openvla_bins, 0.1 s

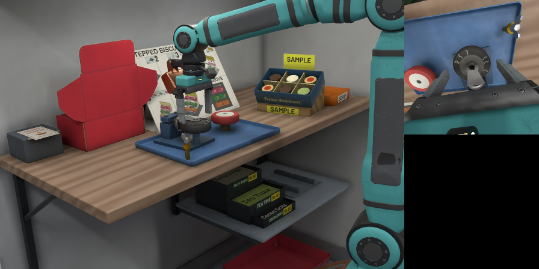R -19 -61 1428, 4 95 30, -65 26 -72, 110. Camera 474, -4 -95 -30

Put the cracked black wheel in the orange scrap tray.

128 131 129 128 128 128 255
